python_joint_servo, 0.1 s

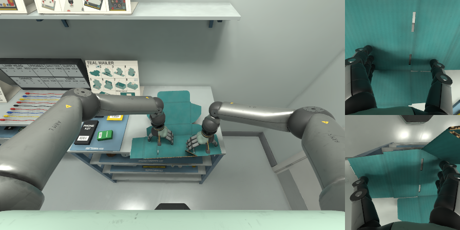R joints 67 32 -101 86 -64 -17 48, 490 -173 877, 0 2 -100, -5 100 2, 126, tips 0 -85 139, 23 81 142, 0 83 141, -23 83 141. L joints 75 11 -117 69 -57 -4 60, 535 72 868, 0 0 -100, 1 100 0, 124, tips 0 72 146, 23 -70 147, 0 -70 147, -23 -71 146. Torso joints 920. Base. Head 0 52. Camera 129 0 1639, 61 0 -79, 0 -100 0
right.servo_j([1.165, 0.565, -1.756, 1.502, -1.125, -0.301, 0.843])
right.gripper.move(0.126)
right.move_thumb(0.000, -0.085, 0.139)
right.move_index(0.023, 0.081, 0.142)
right.move_middle(0.000, 0.083, 0.141)
right.move_ring(-0.023, 0.083, 0.141)
left.servo_j([1.312, 0.184, -2.035, 1.204, -1.002, -0.068, 1.049])
left.gripper.move(0.124)
left.move_thumb(0.000, 0.072, 0.146)
left.move_index(0.023, -0.070, 0.147)
left.move_middle(0.000, -0.070, 0.147)
left.move_ring(-0.023, -0.071, 0.146)
torso.move(0.920)
base.move(0.000, 0.000, 0.000)
head.move(0.001, 0.908)

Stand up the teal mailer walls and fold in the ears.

right.servo_j([1.154, 0.552, -1.776, 1.539, -1.112, -0.330, 0.889])
right.move_thumb(0.000, -0.084, 0.139)
right.move_index(0.023, 0.084, 0.140)
right.move_ring(-0.023, 0.082, 0.141)
left.servo_j([1.299, 0.166, -2.047, 1.177, -1.003, -0.068, 1.043])
left.gripper.move(0.122)
left.move_thumb(0.000, 0.070, 0.147)
left.move_index(0.023, -0.067, 0.148)
left.move_middle(0.000, -0.070, 0.146)
left.move_ring(-0.023, -0.071, 0.147)
